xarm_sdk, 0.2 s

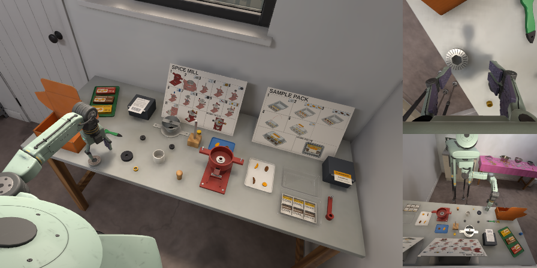R 766 141 65, 0 0 -100, 70 -71 0, 78. Base. Camera 37 -222 1004, 66 -9 -74, -6 -100 7
arm.set_servo_cartesian([765.9, 141.0, 65.2, 179.9, -0.2, 44.8])
arm.set_gripper_position(554)
base.move(0.0, 0.0, 0.0)

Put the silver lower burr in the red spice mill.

arm.set_servo_cartesian([752.4, 169.0, 56.2, 179.9, -0.2, 45.0])
